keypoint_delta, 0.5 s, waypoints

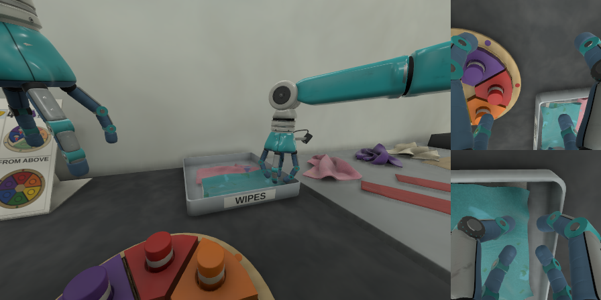R 147 185 391, -2 100 -3, -47 -4 -88, 34, tips 0 -24 123, 24 0 123, 0 24 123, -24 0 123. L -216 51 181, -6 99 16, -88 -12 46, 117, tips 0 66 123, 65 0 124, 0 -65 124, -65 0 123. Base. Camera 241, 0 27 96, 100 0 0

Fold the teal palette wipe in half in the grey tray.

R504490496496500499500501507t500499500i500500500m500500500r500500500 L500500500504501498496499502t500500500i500500500m500500500r500500500 B500500500
